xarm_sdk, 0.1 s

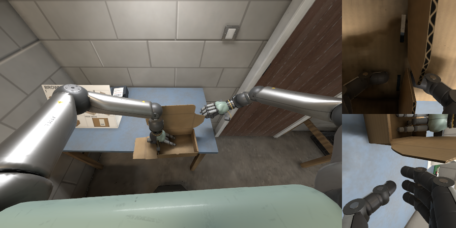R 550 -236 136, -1 82 -57, -1 57 82, 8, tips 0 -13 145, 23 12 147, 0 12 147, -23 12 146. L 441 58 3, 0 3 -100, 0 100 3, 26, tips 0 23 129, 23 -104 128, 0 -21 130, -23 -103 128. Base. Head -3 52. Camera 128 -7 707, 61 -3 -79, -5 -100 0
right.set_servo_cartesian([550.1, -236.0, 135.8, 124.9, 0.3, -179.4])
right.set_gripper_position(52)
right.move_thumb(0.0, -13.3, 144.8)
right.move_index(23.0, 11.9, 146.5)
right.move_middle(0.0, 12.0, 146.5)
right.move_ring(-23.0, 11.9, 146.5)
left.set_servo_cartesian([441.5, 58.2, 2.9, 178.2, 0.0, 179.8])
left.set_gripper_position(176)
left.move_thumb(0.0, 22.6, 129.1)
left.move_index(23.0, -103.7, 128.0)
left.move_middle(0.0, -21.2, 129.9)
left.move_ring(-23.0, -103.4, 128.0)
base.move(0.0, 0.0, 0.0)
head.move(-3.1, 51.9)

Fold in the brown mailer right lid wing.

right.set_servo_cartesian([550.4, -216.9, 135.8, 125.0, 0.3, -179.4])
right.set_gripper_position(55)
right.move_thumb(0.0, -14.1, 145.2)
right.move_index(23.0, 12.4, 146.3)
right.move_middle(0.0, 12.3, 146.6)
right.move_ring(-23.0, 12.5, 146.3)
left.set_servo_cartesian([439.4, 62.5, -8.3, 176.8, -0.4, 179.8])
left.set_gripper_position(242)
left.move_thumb(0.0, 21.8, 128.9)
left.move_index(23.0, -101.2, 130.6)
left.move_middle(0.0, -31.2, 138.2)
left.move_ring(-23.0, -100.8, 130.1)
base.move(0.1, -0.1, 0.0)
head.move(-3.2, 51.8)
